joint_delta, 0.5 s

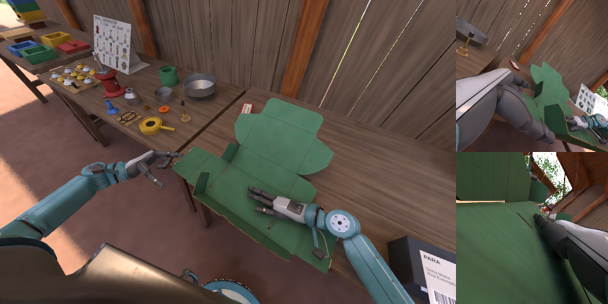R joints 19 23 -35 93 73 -49 -63, 421 -31 731, 13 35 -93, 22 90 37, 30, tips 55 104 75, 27 143 97, 4 154 102. L joints -9 44 5 85 142 -61 -25, 392 310 862, -1 -99 -13, -100 1 -6, 72, tips 15 12 123, 16 -106 124, 6 -44 75. Torso joints 282. Base. Head 20 50. Camera 149 26 1333, 61 22 -76, 34 -94 0

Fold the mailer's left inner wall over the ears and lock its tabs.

R512498485488453486537485t501500500i497487512m502482516 L509442531286508304436499i500500500m500500500 T499 B500500500
